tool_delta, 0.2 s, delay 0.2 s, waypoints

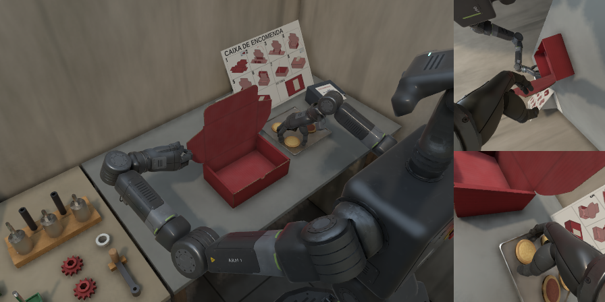R 249 977 1032, 0 100 2, -96 0 29, 69, tips 15 4 125, 24 88 126, 6 88 126, -10 40 66, -22 39 59. L -155 806 794, 16 42 89, -98 0 17, 40, tips 15 -19 124, 24 -74 125, 6 -74 125, -10 -40 66, -22 -40 59. Base. Camera 1838, 0 71 71, 100 0 0

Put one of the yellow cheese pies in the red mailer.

R500500500500500500494t500503500i500496500m500495500r500500499l500500500 L500500500499501499499t500500500i500500500m500500500r500500500l500500500 B500501500
